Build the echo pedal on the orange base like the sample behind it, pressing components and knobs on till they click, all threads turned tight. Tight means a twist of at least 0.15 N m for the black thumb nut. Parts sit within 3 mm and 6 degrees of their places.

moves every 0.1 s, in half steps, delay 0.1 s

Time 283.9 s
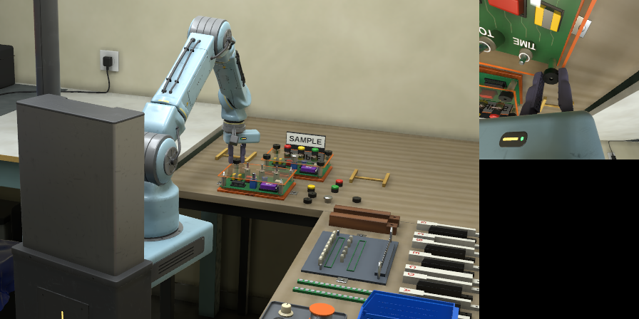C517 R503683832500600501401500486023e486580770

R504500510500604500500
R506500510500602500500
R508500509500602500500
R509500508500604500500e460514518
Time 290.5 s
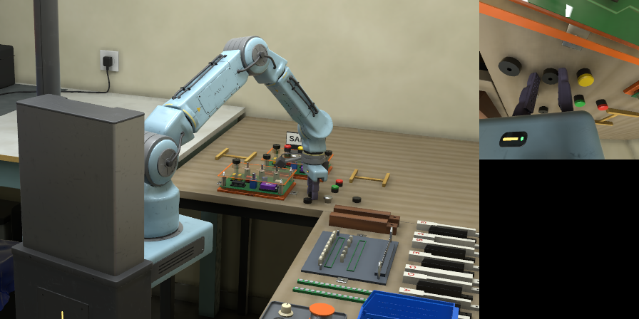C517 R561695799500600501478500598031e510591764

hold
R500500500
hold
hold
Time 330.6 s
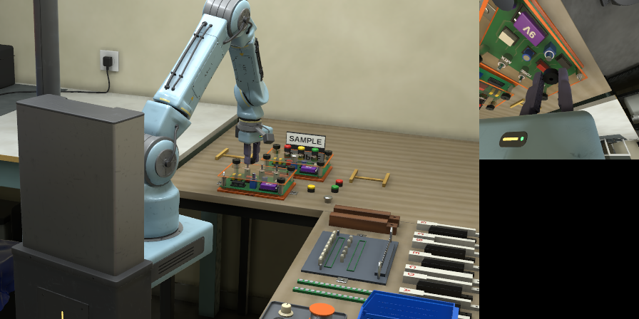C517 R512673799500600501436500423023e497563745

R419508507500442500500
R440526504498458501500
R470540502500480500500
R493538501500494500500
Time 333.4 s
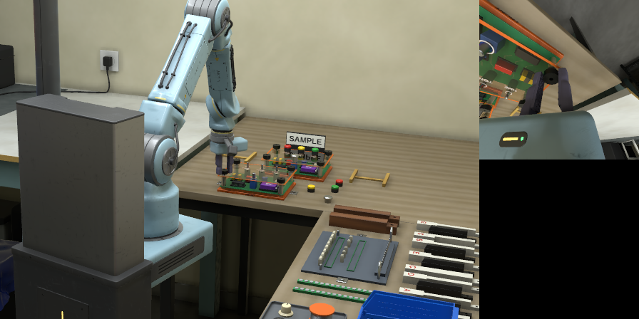C517 R495683802500600501413500451023e484564756

hold
hold
hold
R502502499500498500510
R500502500500498500508
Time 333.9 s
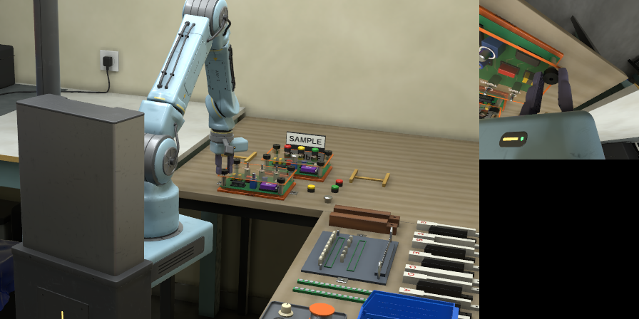C517 R495683802500600501411501455023e483564756

hold
hold
R502500511500500500500
R502500530500504500500
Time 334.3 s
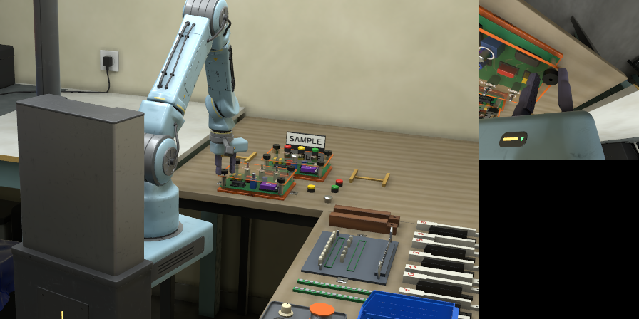C517 R495683802500600501411500454032e483565756

R510500539502504499500
R530500538
R548500516
R545500488
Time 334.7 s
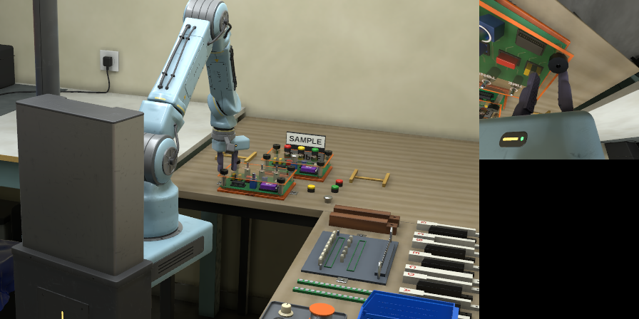C517 R498683809500600501410500456032e484567759

R531500465
R513500454
R492500460
R471500470
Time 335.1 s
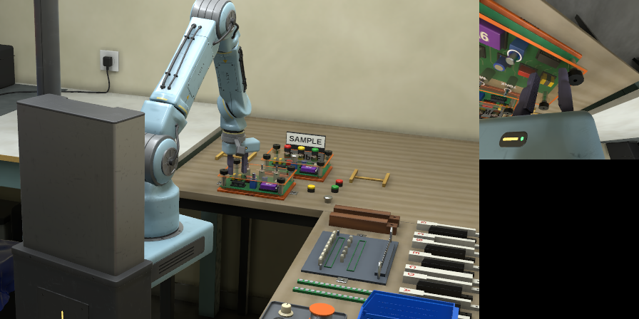C517 R503683803501600502410501457032e488566756

R461500489
R460500511
R468500533
R482500550
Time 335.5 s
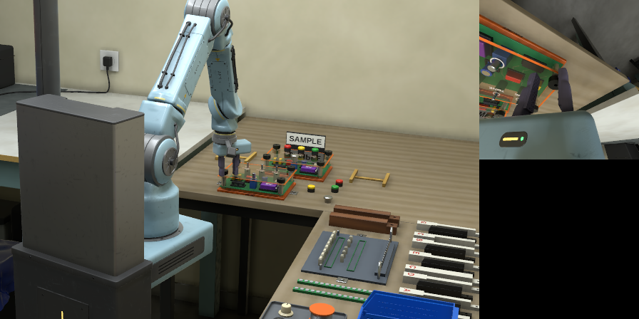C517 R496683801500600500410501456032e484564755

R508498543
R530498535
R548498516
R546500489
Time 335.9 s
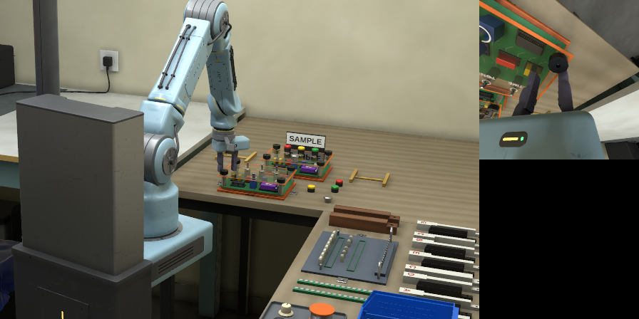C517 R498683809500600501410500456032e484567759

R532500467
R513500454
R493500461
R471500470
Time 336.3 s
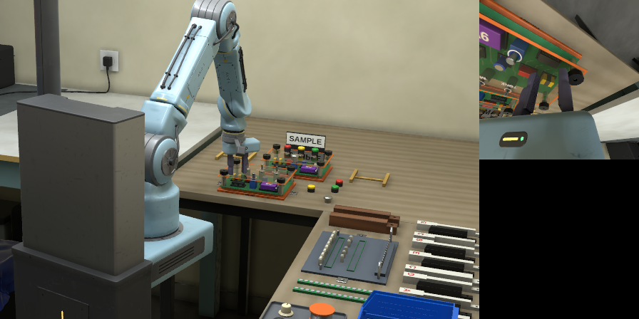C517 R504683803501600501410501457032e488566756

R461500489
R460500511
R465500533
R482498550
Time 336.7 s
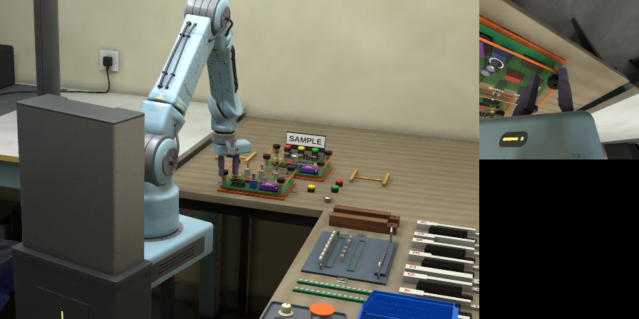C517 R496683801501600501410501456032e484564755

R507500542
R531498539
R548498516
R545500488
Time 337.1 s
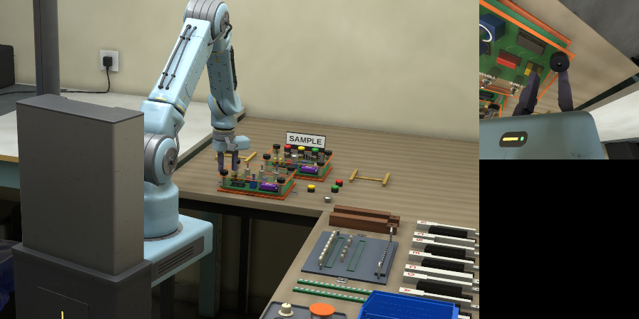C517 R498683809500600501410500456032e484567759

R531500468
R513500454
R493500458
R473500465
